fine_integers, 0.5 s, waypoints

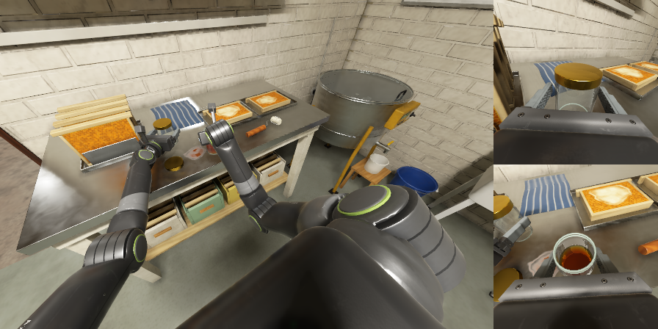R 659 -224 66, 77 -15 -61, -19 -98 0, 71. L 817 -78 58, 83 -55 -10, -55 -83 0, 90. Camera 124 -45 479, 58 -38 -73, -54 -84 0
65855,-22430,6556,27370,-2547,13359,7055,81702,-7814,5807,19927,-6000,17955,8980

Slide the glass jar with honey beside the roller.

66505,-23643,7378,27344,-2668,13324,6055,77835,-5491,6983,19885,-6080,17892,8980
